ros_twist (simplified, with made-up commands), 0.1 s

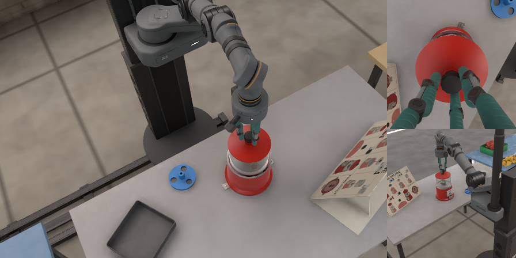R 620 52 273, 0 1 -100, -46 -89 -1, 35. Base. Camera 1151 -307 1305, -52 18 -83, 47 87 -11

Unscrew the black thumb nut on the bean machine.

twist: {linear: {x: 0.000, y: 0.000, z: 0.000}, angular: {x: 0.00, y: 0.00, z: 0.00}}
gripper: {position: 0.019}
cmd_vel: {linear: {x: 0.000, y: 0.000}, angular: {z: 0.00}}
